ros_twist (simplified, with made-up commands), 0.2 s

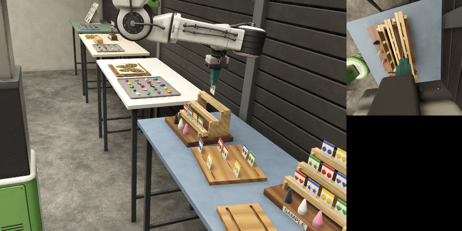R 766 249 240, 0 10 -100, 100 -4 0, 1. Base. Camera 50 -1043 671, 35 86 -38, 93 -36 5

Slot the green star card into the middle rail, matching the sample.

twist: {linear: {x: -0.092, y: 0.205, z: -0.068}, angular: {x: 0.06, y: 0.00, z: 0.08}}
gripper: {position: 0.000}
cmd_vel: {linear: {x: 0.000, y: 0.000}, angular: {z: 0.00}}
